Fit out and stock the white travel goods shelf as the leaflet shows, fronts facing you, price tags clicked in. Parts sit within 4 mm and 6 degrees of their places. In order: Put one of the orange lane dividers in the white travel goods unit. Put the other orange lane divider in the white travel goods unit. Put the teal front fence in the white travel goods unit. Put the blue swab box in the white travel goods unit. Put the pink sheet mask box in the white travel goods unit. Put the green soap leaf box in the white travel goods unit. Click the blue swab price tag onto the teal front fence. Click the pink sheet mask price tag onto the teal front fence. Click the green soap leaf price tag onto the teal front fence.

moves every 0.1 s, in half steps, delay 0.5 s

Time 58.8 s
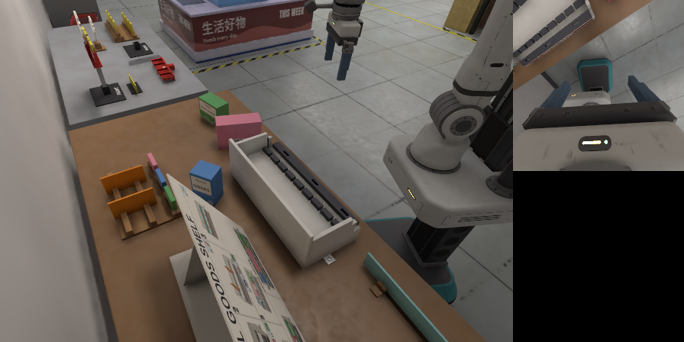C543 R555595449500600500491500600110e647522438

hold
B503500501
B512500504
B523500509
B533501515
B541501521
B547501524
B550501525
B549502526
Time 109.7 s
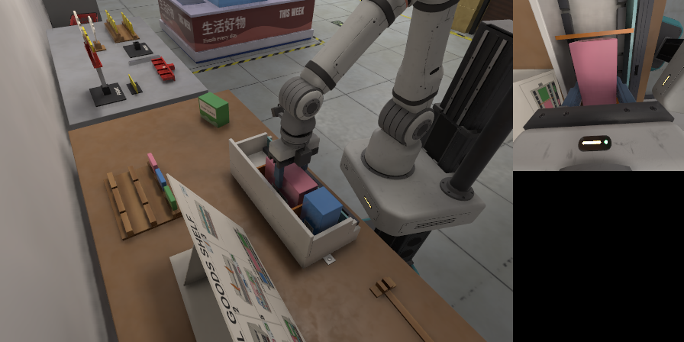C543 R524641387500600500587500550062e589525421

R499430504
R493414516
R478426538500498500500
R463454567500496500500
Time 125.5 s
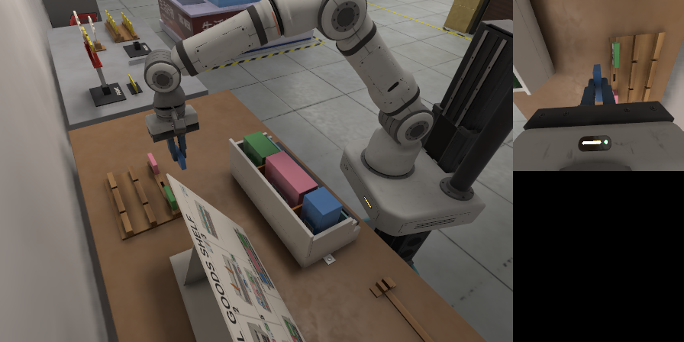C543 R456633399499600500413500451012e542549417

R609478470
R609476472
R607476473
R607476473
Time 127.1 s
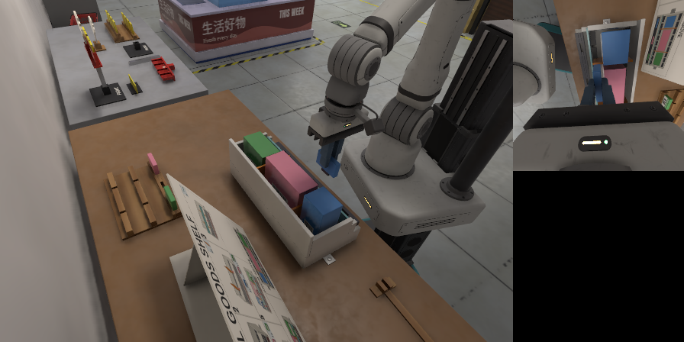C543 R544616376499600500413499451012e608522431

R500572500
R500548500
R500522500
hold
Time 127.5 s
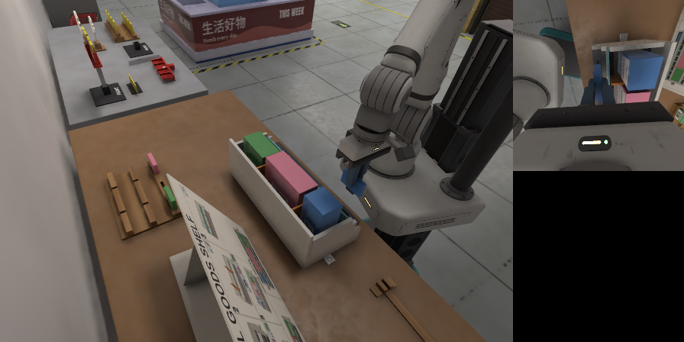C543 R558630372500600501413500451012e610522434

R500500500
hold
hold
R500506498
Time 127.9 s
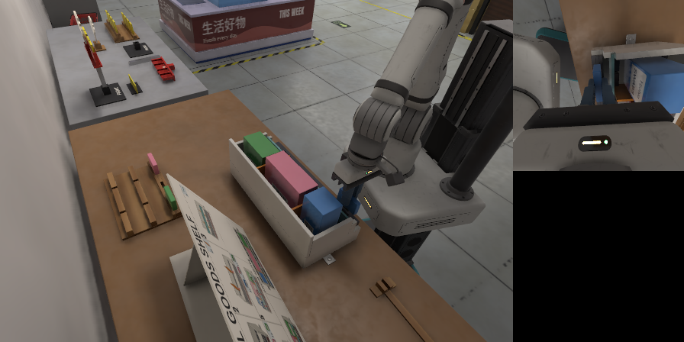C543 R558644372500600500413500451012e603523425

R499512496502500502500
R499516496
R500516498
R500516502
R500516500
R500510500
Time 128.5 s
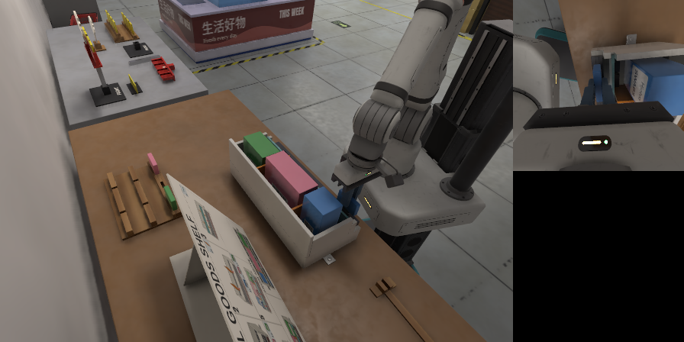C543 R558644372500600500413500451012e602523424

hold
R500506500
hold
hold
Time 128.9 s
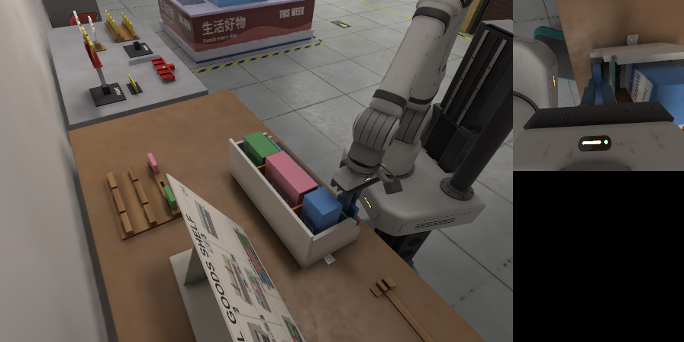C543 R558648371499600501413500451012e600523422

R500510500
R500514500
R500518500
R500522500
R500522500
hold
R500516498
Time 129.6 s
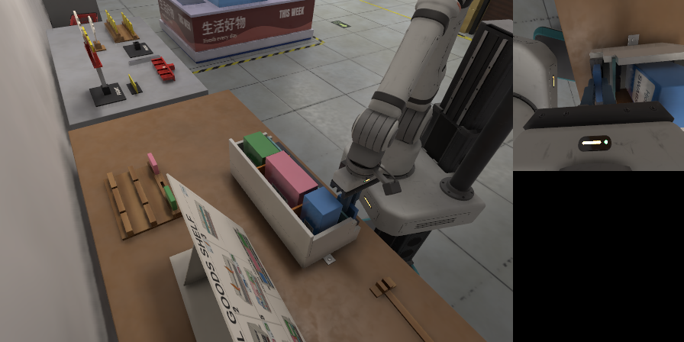C543 R558648371499600501413500451012e600523421

R500508498
R500502498
R502496498
R502494498
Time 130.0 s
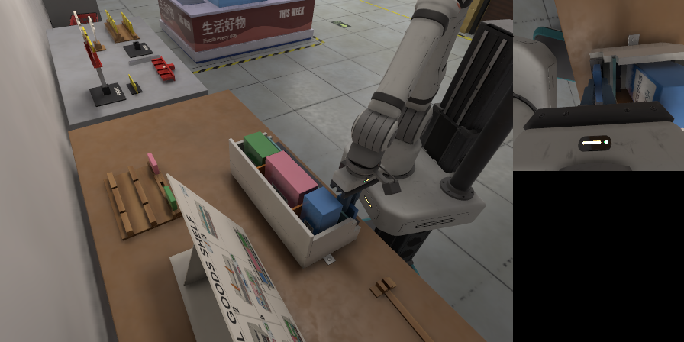C543 R558649371499600501413500451012e600523421

hold
hold
R500494498500500500510
hold
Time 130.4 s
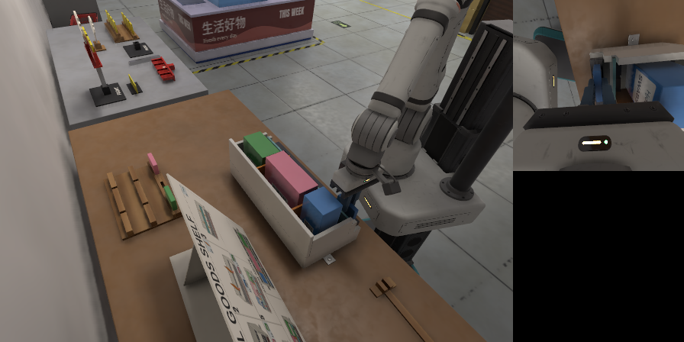C543 R558649371499600501413500451012e600523421

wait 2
R500486502
R502460502
R500432502
R498416500
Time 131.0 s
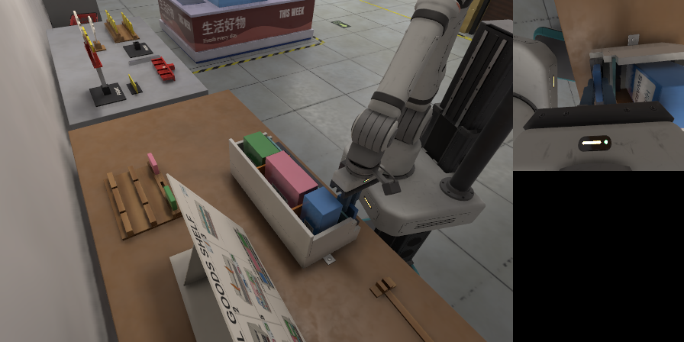C543 R558648371499600501413500451018e600523421

R485410505
R466414512
R439432523
R416462531
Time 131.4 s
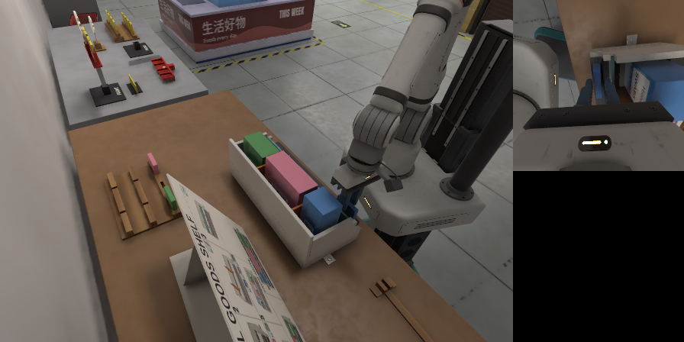C543 R558643371499600501413500451022e604522427

R399488536502500500503
R393506539
R389514540
R389516540
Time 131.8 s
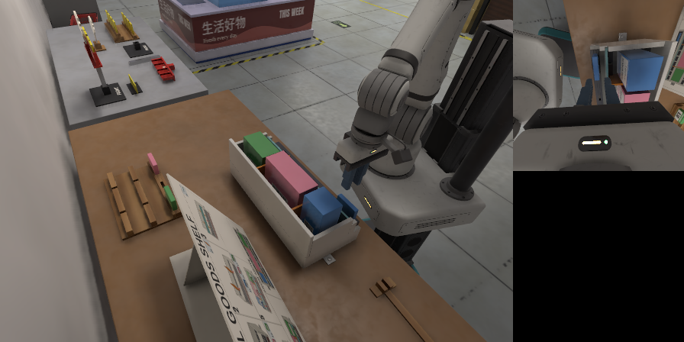C543 R555627372499600501413500451022e610522433

R389516540
R391516540
R392516542
R389516540498500502503
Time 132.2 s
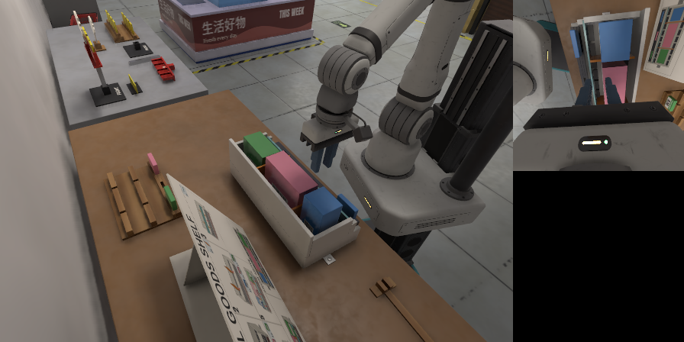C543 R536622379500600501413500451025e604522428

R389516540
R389516540
R389516540
R389518540
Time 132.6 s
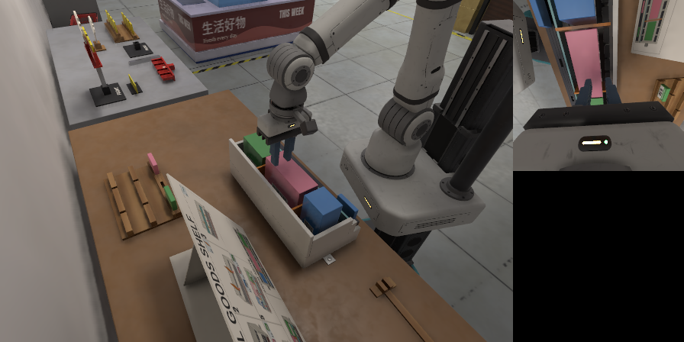C543 R514625388500600501413501451025e590524423

R391516540
R391516540
R391514540
R391516540500500500503
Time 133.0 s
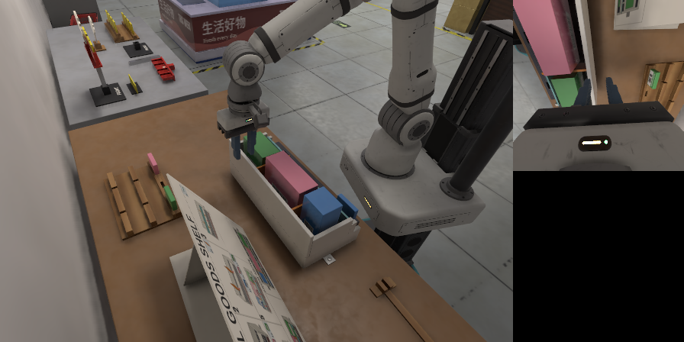C543 R492627396500600500413500451028e573529420

R391514540
R391514540
R391516540
R391516540
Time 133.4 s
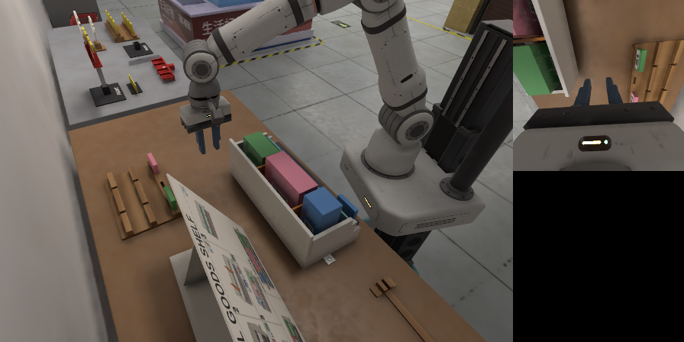C543 R470631405500600500413500451028e555538421

R405530535
R432554526
R460564515
R483554505
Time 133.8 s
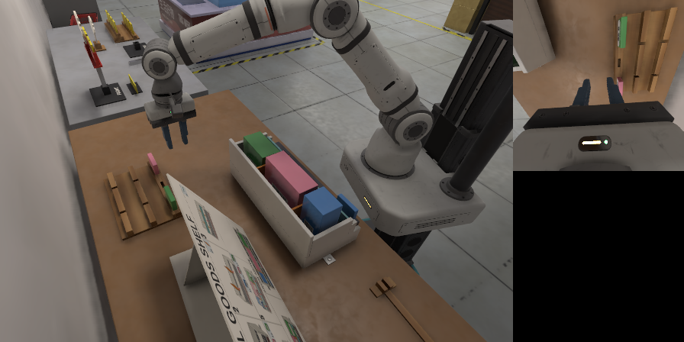C543 R447633413500600500413500451031e537552423

R496534501
hold
hold
hold
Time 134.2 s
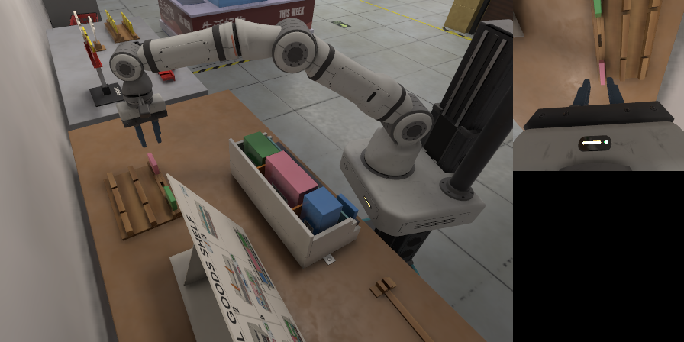C543 R429640421501600500413501451031e521573426

hold
R500516500
R500532500
R500542500
